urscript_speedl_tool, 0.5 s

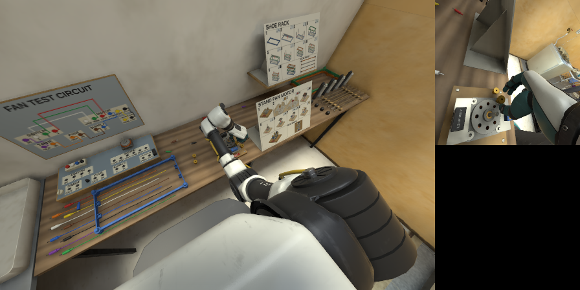R 109 640 484, 0 100 0, 100 0 3, 28, tips 15 25 124, 24 68 125, 6 68 125, -10 40 66, -21 39 60. Base. Head -29 55. Camera 1553, 0 82 57, 100 0 0

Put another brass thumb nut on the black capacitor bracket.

speedl(in_tool([0.002, 0.010, 0.003, 0.00, 0.00, -0.49]), a=5)
rq_move(175)
set_thumb([0.000, 0.000, 0.000])
set_index([0.000, 0.002, 0.000])
set_middle([0.000, 0.002, 0.000])
set_ring([0.000, 0.000, 0.000])
set_little([0.000, 0.000, 0.000])
set_base([0.000, 0.000, 0.000])
set_head([0.00, 0.00])
